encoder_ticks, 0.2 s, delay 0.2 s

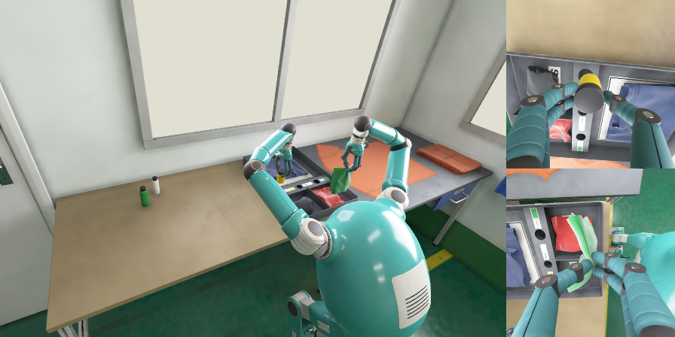R joints 143 83 -58 120 134 -113 -98, 340 -202 1046, 0 0 -100, -100 0 0, 0, tips 0 -6 143, 12 9 145, -12 8 145. L joints 137 47 -73 80 -73 103 69, 540 40 961, -1 0 -100, 100 4 -1, 34, tips 0 25 145, 12 -25 146, -12 -27 146. Torso joints 303. Base. Camera -355 780 1727, 70 -45 -55, -49 -87 8
3680,2989,1392,3416,3573,767,937,0,0,-6,143,12,9,145,-12,8,145,3610,2578,1219,2956,1222,3222,2832,34,0,25,145,12,-25,146,-12,-27,146,303,0,0,2048

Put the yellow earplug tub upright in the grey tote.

3681,2986,1391,3415,3572,767,938,0,0,11,134,12,-6,138,-12,-6,139,3609,2580,1220,2957,1222,3222,2831,19,0,14,142,12,-18,145,-12,-17,144,303,-1,-17,2048
